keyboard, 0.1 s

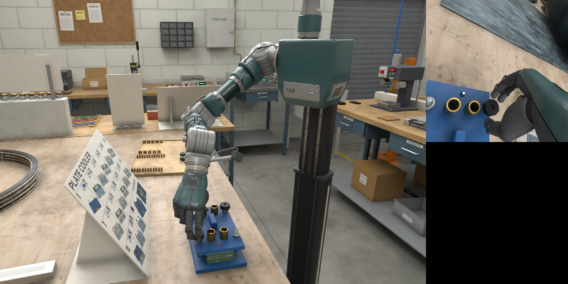R -40 450 651, 0 100 -1, -19 -1 -98, 36, tips 15 21 124, 23 72 125, 6 73 125, -10 40 63, -22 39 57. Base. Camera 545, 0 32 95, 100 0 0

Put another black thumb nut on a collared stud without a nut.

> a2 r8 w16 q2 little 0 0 1
